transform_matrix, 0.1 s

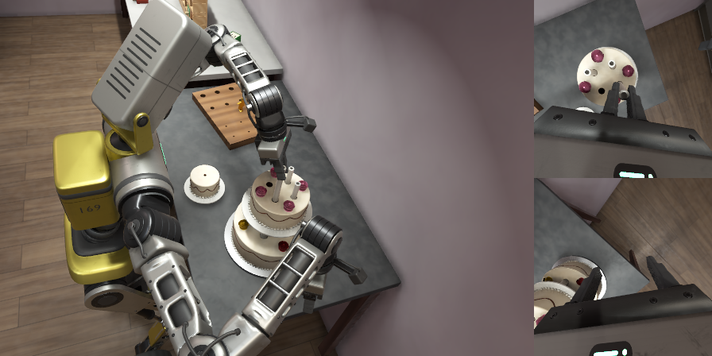R 358 -404 269, 12 -8 -99, -58 -82 -1, 80. L 381 -129 355, 27 -21 -94, -60 -80 0, 14. Base. Camera 24 -689 1062, 33 58 -74, 93 -35 14
right matrix: 0.807 -0.578 0.117 0.358 -0.573 -0.816 -0.077 -0.404 0.140 -0.005 -0.990 0.269; gripper: 0.080
left matrix: 0.755 -0.595 0.275 0.381 -0.559 -0.804 -0.206 -0.129 0.343 0.002 -0.939 0.355; gripper: 0.014
base: 0.000 0.000 0.000

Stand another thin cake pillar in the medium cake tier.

right matrix: 0.807 -0.578 0.118 0.358 -0.573 -0.816 -0.077 -0.403 0.140 -0.005 -0.990 0.269
left matrix: 0.755 -0.595 0.275 0.381 -0.559 -0.803 -0.205 -0.129 0.343 0.001 -0.939 0.333; gripper: 0.008
